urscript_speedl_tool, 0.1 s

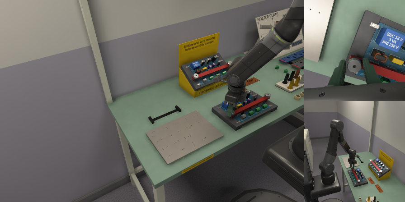R 312 636 707, 0 100 0, 59 0 81, 34. Base. Camera 693, -5 61 79, 100 8 0

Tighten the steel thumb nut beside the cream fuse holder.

speedl(in_tool([-0.002, -0.002, -0.004, 0.01, 0.00, -2.02]), a=5)
rq_move(177)
set_base([0.000, 0.000, 0.00])
